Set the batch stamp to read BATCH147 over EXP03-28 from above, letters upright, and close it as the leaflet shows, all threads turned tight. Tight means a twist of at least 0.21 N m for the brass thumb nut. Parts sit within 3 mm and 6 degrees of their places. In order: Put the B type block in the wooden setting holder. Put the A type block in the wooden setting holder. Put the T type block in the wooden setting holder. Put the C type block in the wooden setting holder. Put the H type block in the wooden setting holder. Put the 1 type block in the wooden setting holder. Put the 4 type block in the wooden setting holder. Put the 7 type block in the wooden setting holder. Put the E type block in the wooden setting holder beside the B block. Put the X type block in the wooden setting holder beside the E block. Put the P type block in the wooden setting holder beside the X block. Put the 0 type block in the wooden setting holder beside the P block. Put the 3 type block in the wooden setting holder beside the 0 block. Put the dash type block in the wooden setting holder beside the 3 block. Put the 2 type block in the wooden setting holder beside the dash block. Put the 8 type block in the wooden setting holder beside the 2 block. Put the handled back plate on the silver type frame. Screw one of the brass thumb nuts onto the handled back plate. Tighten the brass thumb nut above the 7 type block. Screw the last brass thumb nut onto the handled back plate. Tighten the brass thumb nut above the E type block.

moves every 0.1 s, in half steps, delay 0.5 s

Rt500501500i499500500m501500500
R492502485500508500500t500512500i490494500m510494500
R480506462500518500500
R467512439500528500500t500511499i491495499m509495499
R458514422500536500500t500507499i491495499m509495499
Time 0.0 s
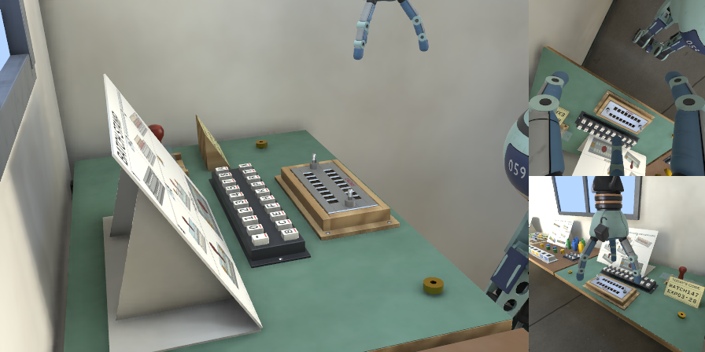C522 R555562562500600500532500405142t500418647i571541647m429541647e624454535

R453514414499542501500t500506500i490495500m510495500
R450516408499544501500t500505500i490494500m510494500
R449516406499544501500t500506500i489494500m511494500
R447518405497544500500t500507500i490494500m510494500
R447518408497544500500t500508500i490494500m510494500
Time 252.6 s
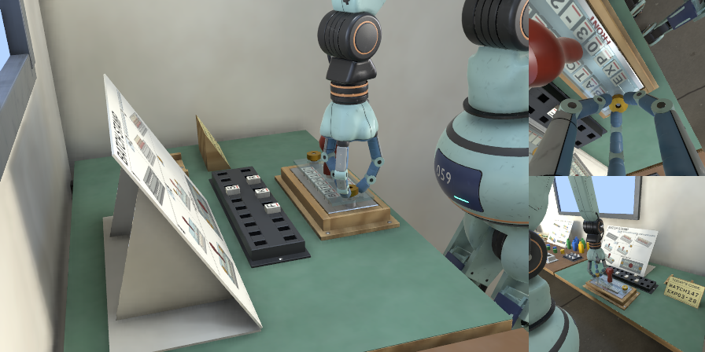C522 R530607491500600500555500416021t500483646i517509647m484508646e563466512

R501500499499608499500
R501500499500606500500
R500500497500608500500
R500500497500606500500
R500500497500610500500
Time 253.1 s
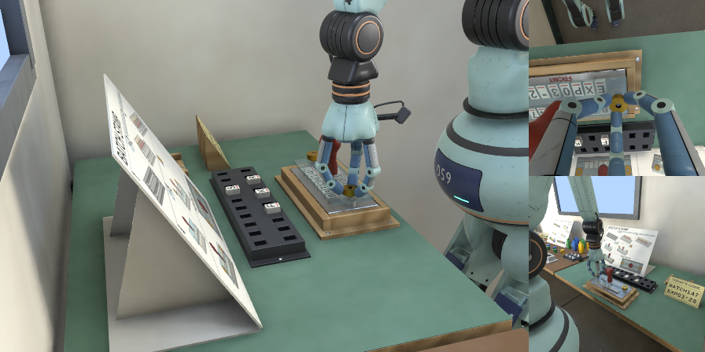C522 R531607491500600500457500410021t500483646i517509647m484509646e563466512

R500500497500608500500m516494492
R499500499499606501500
R499500499499606501500
R499500499499608499500
R499500499499610499500
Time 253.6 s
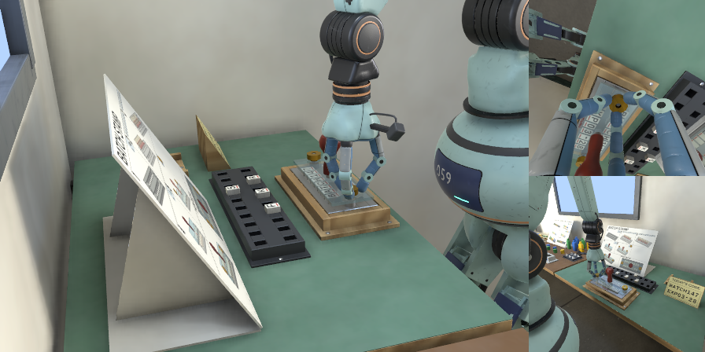C522 R531607491500600500400500501021t500483646i517509647m484508646e563466511

R499500499500608500500
R497500500500606500500
R499500501500606500500i481492490
R499500501500608500500
R499500501500606500500
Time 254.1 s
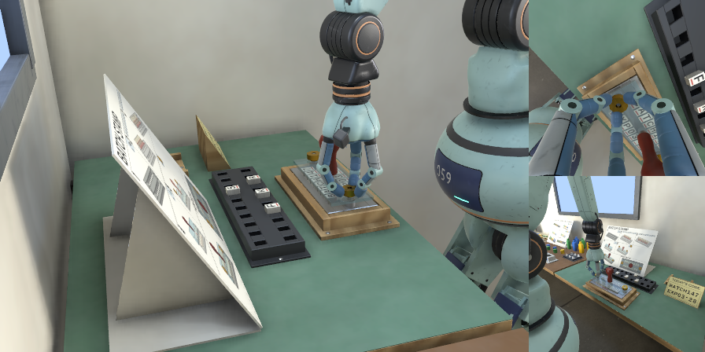C522 R531607490500600500440500580021t500483646i518509647m484509646e563466511

R499500501500600500500
R499500501500562500500
R501500501500524500500
hold
hold
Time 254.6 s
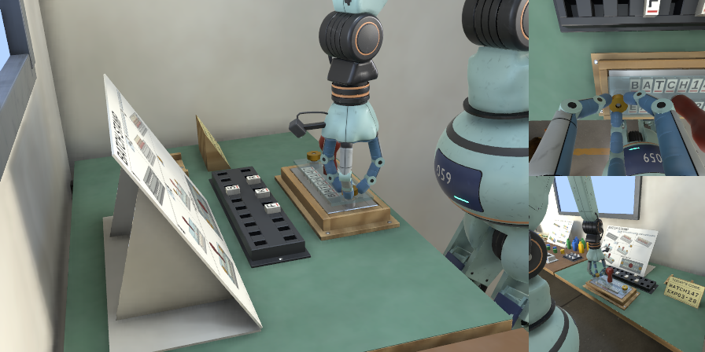C522 R530607490500600500546500589021t500483646i517509647m484509646e563466511

R500500500500494500500t500509496i485494494m512496495
R500500500500482500500t500503498i495498498m504499498
R501500501500446500500t500499500i501500500m499501500
R501500501500410500500t500497500i503501500m498502500
R503500500500394500500t500495500i505502500m497503500
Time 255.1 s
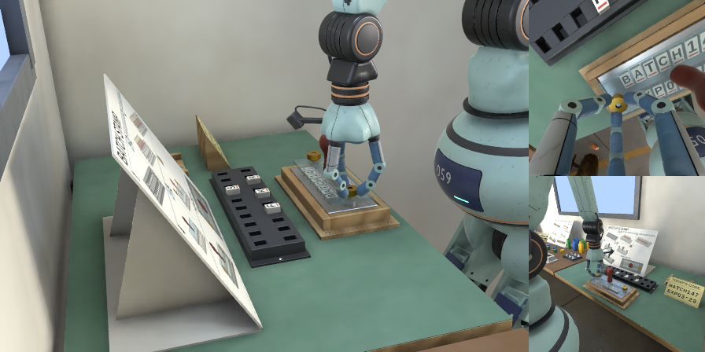C522 R530607490500600500569500573021t500483646i517510647m484509646e563466511

R501500499500392500500t500493500m496504500
R500500500500392500500i503502499
R501500501500392500500i501501500m498502501
R501500501500392500500
R501500501500390500500i499500500
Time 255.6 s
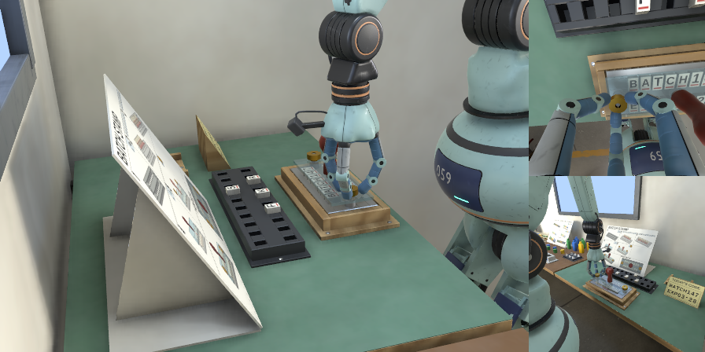C522 R531607490500600500525500597026t500481646i519511647m481509646e563466511

R501500501500392500500
R499498501500390500500
R499498501500392500500
R499500501501392501500
R499502501501390501500
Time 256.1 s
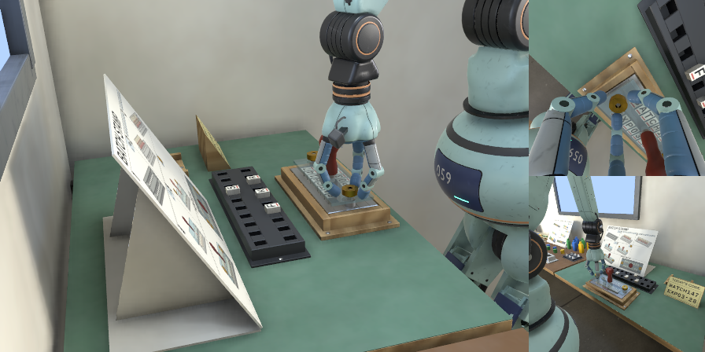C522 R531607491500600500423500564036t500474646i523513647m478513647e563466511

R499500501500390500500
R499500501500390500500
R499500501500392500500
R500500500500392500500
R500500500501390501500
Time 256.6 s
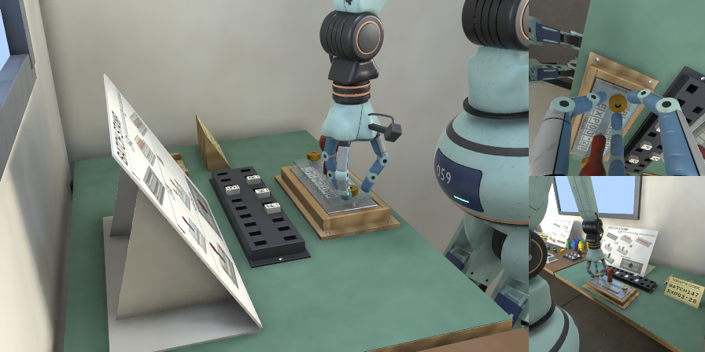C522 R531607491500600500406500465035t500474646i522513647m478513647e563466511

R499500501501392501500
R497500500501392499500
R499500499501392499500
R499500499500390500500
R499500499500390500500
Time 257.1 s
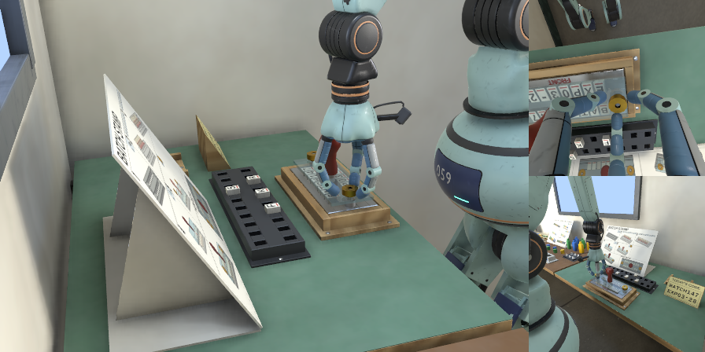C522 R531607491500600499473499404035t500474646i522513647m478513647e563466512

R499500499501392501500
R501500499500394503500
R501500499500390500500
R499500499500392500500
R499500499500400500500
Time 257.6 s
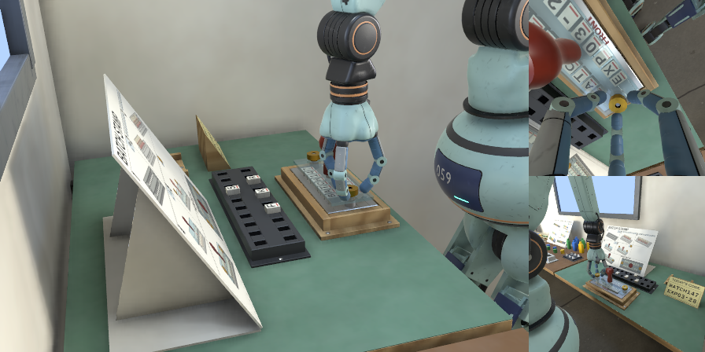C522 R530607491500600500577500436035t500474646i522513647m478513647e562466512

R501500499500436500500
R501500499500478500500
hold
hold
Rt500504501i496497500m505497500
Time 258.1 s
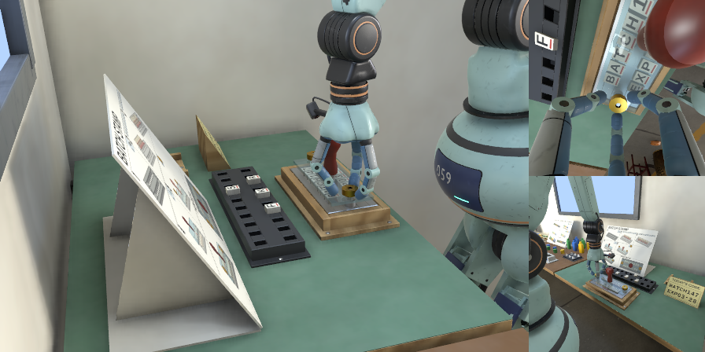C522 R530607490500600500595500530035t500474646i522513647m478513647e562466511

hold
R500500500500502500500t500505500i496497500m505497500
R500500500500506500500t500506500i495497500m505497500
R500500500500516500500t500506500i499500500m505497500
R499500501500528500500t500505500i500500499m501499499
R499500501500560500500t500503499i495497498m505497498
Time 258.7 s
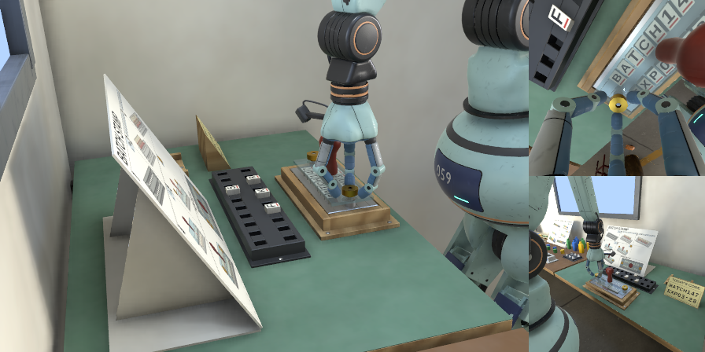C522 R530607490500600500592500539032t500476647i520512647m480512647e563466511

R500502503500592500500t500507496i488493495m511493494
R500500503500606500500t500509495i483491493m515491492
R500500503500608500500t500511494i483492491m516491491
R501500501500610500500t500512494i482491491m517491491
R501500501500608500500t500512494i481491490m518491490
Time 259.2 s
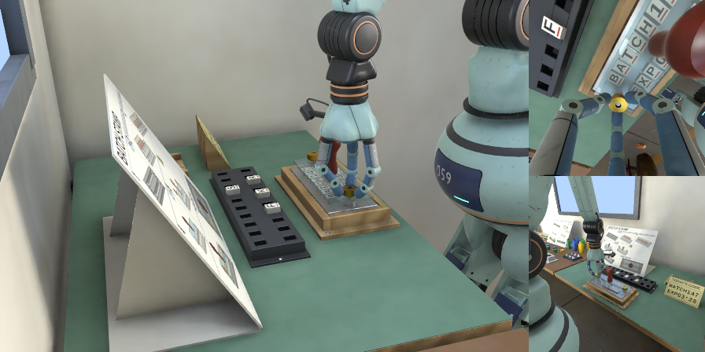C522 R530607490500600500599500514024t500483647i519511647m483510647e563466511

R501500501499610499500
R501500501499608499500
R501500501500608500500
R503500500500606500500
R503500500500606500500
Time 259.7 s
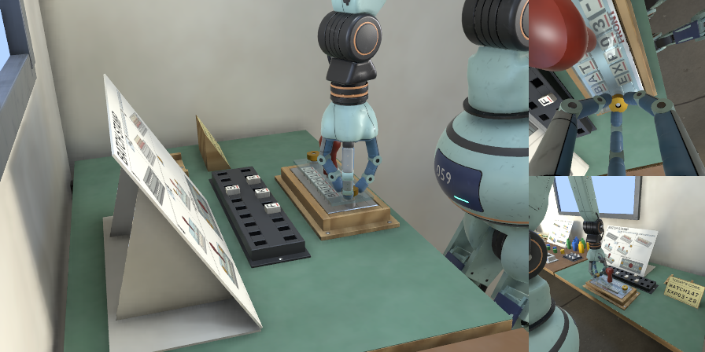C522 R530607491500600500563500423021t500483646i517510647m484509647e562466511

R503500500500610500500
R501500499500606500500
R501500499500608500500
R501500499500610500500
R501500499497608500500m518493490
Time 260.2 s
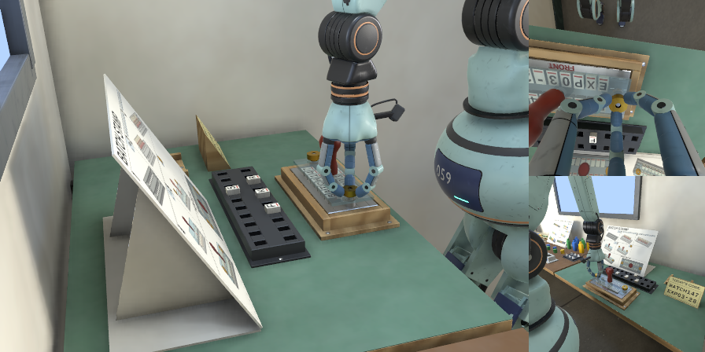C522 R530607491500600500466500406021t500483646i517510647m484509647e562466512

R500500497497608500500
R500500497500608500500
R500500497500608500500
R500500497500606500500
R499500499500606500500
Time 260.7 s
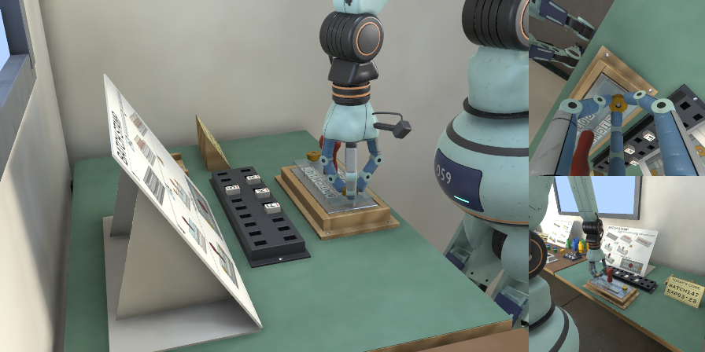C522 R531607491500600500402500480021t500483646i517510647m484509647e563466512

R497500497500608500500
R497500497500608500500
R499500499499610499500
R497500500499608499500
R497500500500608500500
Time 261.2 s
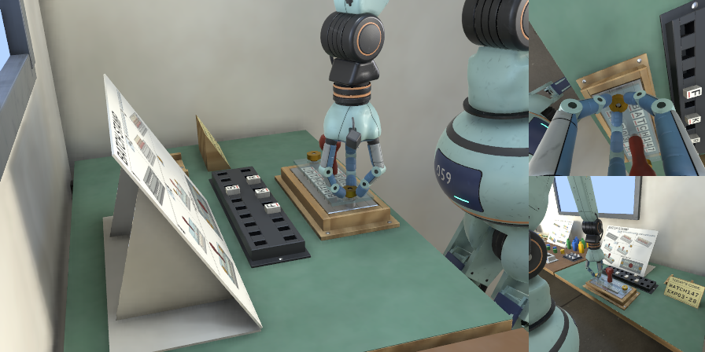C522 R531607491500600500432500573020t500483646i518509647m485509646e563466511

R499500501500606500500
R499500501500602500500
R499500501500564500500
hold
hold
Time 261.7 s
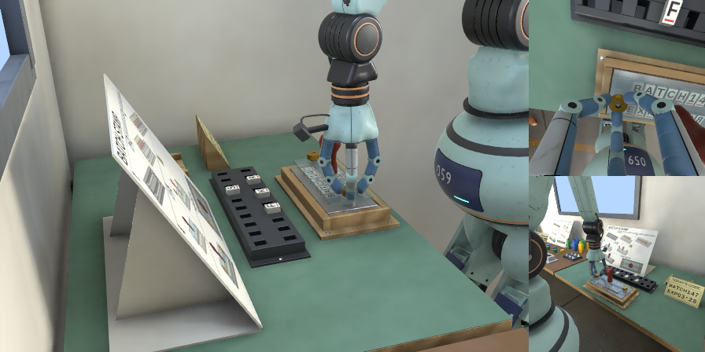C522 R531607490500600500517500599021t500483646i518509647m484509646e562466511

R500498500500500500500
hold
hold
hold
hold
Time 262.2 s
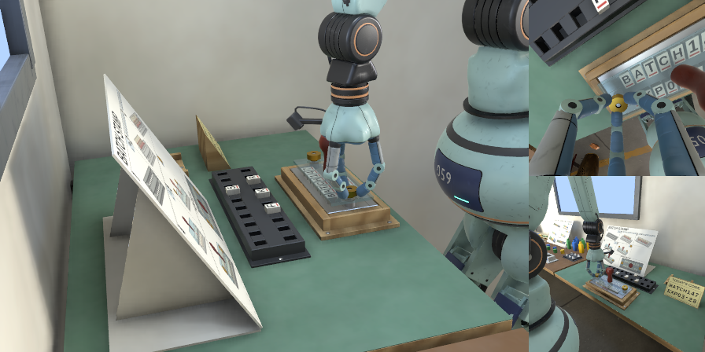C522 R530607490500600500569500572021t500483646i518510647m484509646e562466511

Rm518493491
hold
R500498503
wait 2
R500498500
R500498500500496500500t500506497i490496496m509496496
R500498500500492500500t500499500i499500500m500499500
R500498500500468500500t500498500i502501500m498501500
R501498499500432500500t500496500i503502500m497502500
R501500499500408500500t500493500i505502499m496504499
R501500501500402500500m496504499
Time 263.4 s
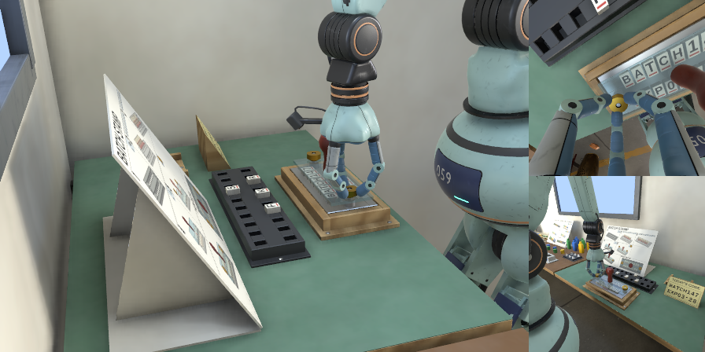C522 R530607490500600500569500573021t500483646i518510647m484509647e562466511

R501500501500400500500
R503500500500402500500i500501500m499501500
R503500500500402500500i499500500
R500500500500402500500
R499500501500400500500
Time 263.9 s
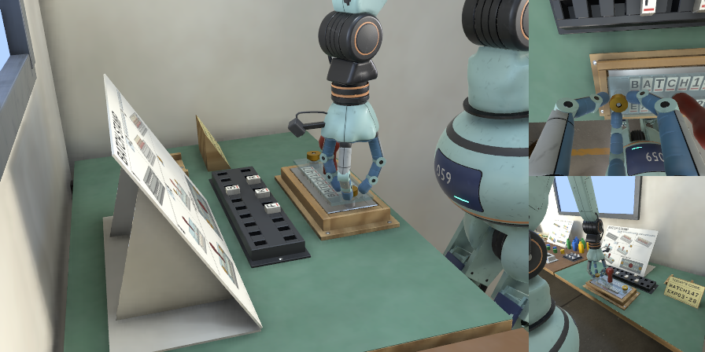C522 R531607490500600500511500599033t500476646i522513647m479512646e563466511

R500500503500402500500
R501500501500400500500
R501500501500400500500
R499500501500400500500
R499500501500400500500
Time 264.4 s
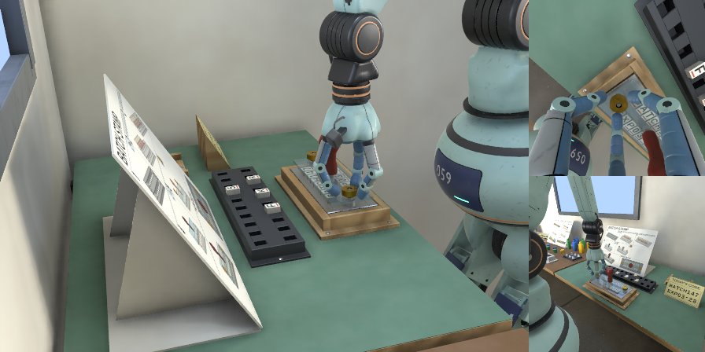C522 R531607490500600500426500567035t500475646i522513646m478513646e563466511

R499500501500400500500
R499500501500400500500
R499500501500400500500
R500500500500400500500
R500500500501400501500
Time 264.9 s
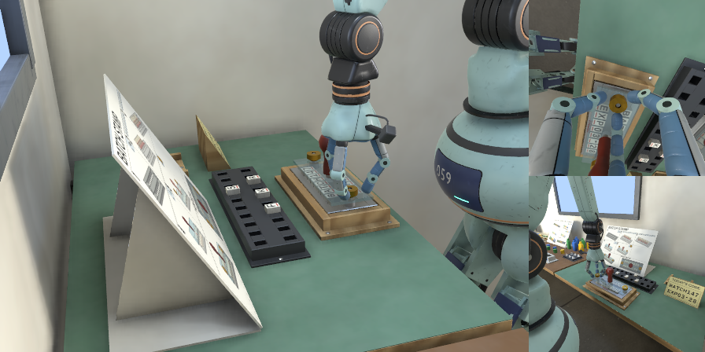C522 R531607491500600500402500479035t500475646i522513646m478513646e563466512

R499500501501402501500
R499500501500424500500
R499500499500464500500
hold
R500500500
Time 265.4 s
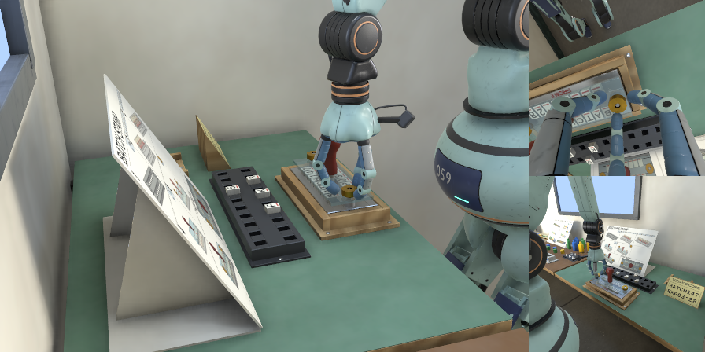C522 R531607491500600500452500412035t500475646i522513646m478513646e563466512

hold
hold
Rt500504500i496498500m503498500
R500500500500502500500
R500500500500504500500t500504500i496498500m504498500
R500500500500506500500t500504500i496497500m504498500
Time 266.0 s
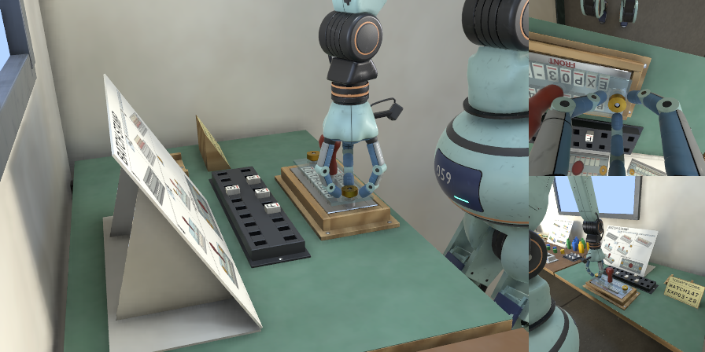C522 R530607491500600500494500400035t500475646i522513646m478513646e563466512

R500500500500514500500t500504500i496497500m504498500
R500500500500528500500t500504500i496497500m504497500
R500500500500558500500t500505498i493496497m506496497
R503500500499586499500t500515492i479490488m519488488
R503500500499600499500t500524485i468484476m530481477
R501500499500600500500t500526484i466483474m532480474
